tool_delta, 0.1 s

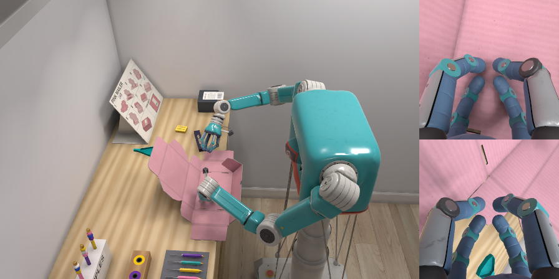R -76 1272 1455, -37 64 -68, -84 -54 -5, 16, tips 0 -15 124, 15 0 123, 0 14 123, -15 0 123. L -79 1325 1214, -8 81 58, 66 -40 64, 18, tips 0 15 123, 15 0 123, 0 -16 124, -16 0 124. Base. Camera 2196, -3 64 77, 100 5 0

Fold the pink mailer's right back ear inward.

R476530505500503498499i500500500m500500500r499500500 L491493509500498499512t500500499i501500500m500488504r476500505 B500500500
